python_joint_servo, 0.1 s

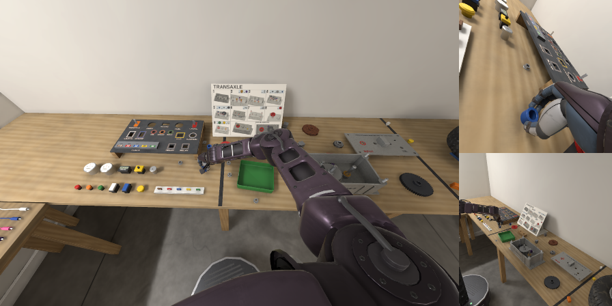R joints 70 22 -114 66 46 -26 57, 588 -63 23, 0 0 -100, 92 40 0, 22, tips 12 21 104, 21 55 105, 5 56 105, -8 34 54, -18 33 49. Torso joints 805. Base. Head -20 50. Camera 124 -28 672, 60 -22 -77, -34 -94 0
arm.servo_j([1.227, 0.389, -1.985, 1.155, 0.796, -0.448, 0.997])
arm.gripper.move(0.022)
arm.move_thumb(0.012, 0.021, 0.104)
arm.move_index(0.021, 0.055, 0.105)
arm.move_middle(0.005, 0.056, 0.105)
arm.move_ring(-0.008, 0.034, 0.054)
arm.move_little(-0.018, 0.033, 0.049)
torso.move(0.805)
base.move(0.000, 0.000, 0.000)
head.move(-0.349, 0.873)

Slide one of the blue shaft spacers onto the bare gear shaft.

arm.gripper.move(0.007)
arm.move_thumb(0.013, 0.027, 0.103)
arm.move_index(0.020, 0.051, 0.104)
arm.move_middle(0.005, 0.053, 0.104)
arm.move_ring(-0.008, 0.034, 0.051)
arm.move_little(-0.017, 0.033, 0.047)
